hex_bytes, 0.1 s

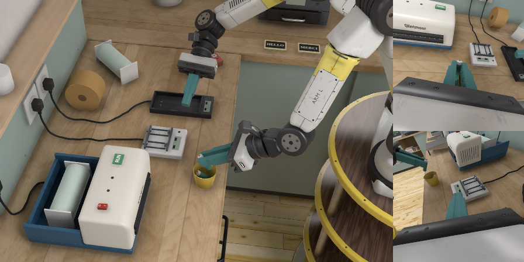R -12 1012 1139, -27 45 -85, -95 0 30, 0. L 41 994 898, -78 58 25, 30 0 95, 13. Camera 1100, 1 71 71, 100 -2 0

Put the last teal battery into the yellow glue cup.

800800800800800800FF8800800800800800800FFF
